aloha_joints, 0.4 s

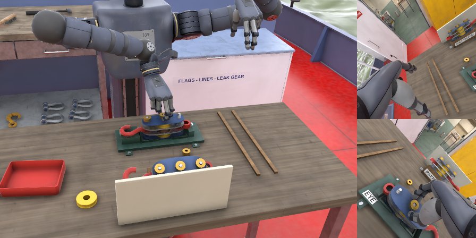R joints 115 20 -110 129 -116 74 -74, 416 -2 98, 0 0 -100, 99 17 0, 31, tips 16 24 124, 24 69 125, 7 70 126, -10 42 58, -22 41 53. L joints 123 68 -74 122 96 -101 55, 405 273 332, 0 0 -100, -100 0 0, 96, tips 15 12 123, 23 -106 124, 6 -106 125, -10 -40 66, -21 -39 60. Torso joints 639. Base. Camera 1387 -340 734, -78 32 -54, 35 93 4
[2.150, 1.188, -1.290, 2.134, 1.667, -1.770, 0.952, 1.00, 0.015, 0.012, 0.123, 0.023, -0.106, 0.124, 0.006, -0.106, 0.125, -0.010, -0.040, 0.066, -0.021, -0.039, 0.060, 2.007, 0.352, -1.912, 2.256, -2.027, 1.287, -1.289, 0.32, 0.016, 0.024, 0.124, 0.024, 0.069, 0.125, 0.007, 0.070, 0.126, -0.010, 0.042, 0.058, -0.022, 0.041, 0.053, 0.639, 0.000, 0.000, 0.000]

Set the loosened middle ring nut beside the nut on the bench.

[2.149, 1.189, -1.290, 2.135, 1.667, -1.768, 0.953, 1.00, 0.015, 0.012, 0.123, 0.023, -0.106, 0.124, 0.006, -0.106, 0.125, -0.010, -0.041, 0.066, -0.021, -0.039, 0.060, 1.972, 0.071, -1.860, 1.986, -1.640, 1.732, -0.569, 0.32, 0.015, 0.024, 0.125, 0.024, 0.069, 0.125, 0.006, 0.069, 0.125, -0.010, 0.040, 0.066, -0.021, 0.039, 0.059, 0.639, 0.000, 0.000, 0.000]
